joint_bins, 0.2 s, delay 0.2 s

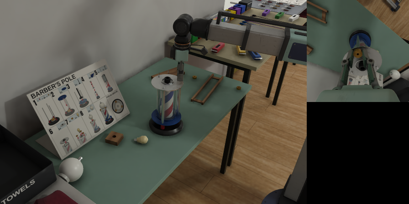R joints 73 94 113 113 0 -94 164, 248 -655 265, 0 0 -100, 84 55 0, 25. Torso joints 695. Base. Camera 1225 -81 893, -67 -49 -56, -59 80 0

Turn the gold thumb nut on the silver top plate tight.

128 128 128 128 128 128 128 31 128 128 128 128
